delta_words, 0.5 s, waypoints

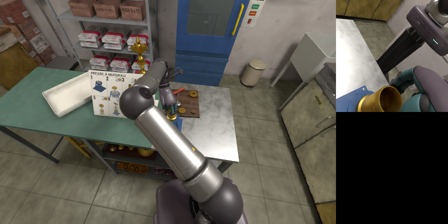R 16 635 514, -1 100 -1, 37 0 -93, 37, tips 9 20 123, 23 75 126, 6 70 124, -10 43 56, -22 42 51. Base. Head -6 52. Camera 810, 0 79 62, 100 0 0

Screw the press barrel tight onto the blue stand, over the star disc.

R right 7 away 2 cw 1 open 17t503489501i501510500m501512500r500498504l501498504 B500500500
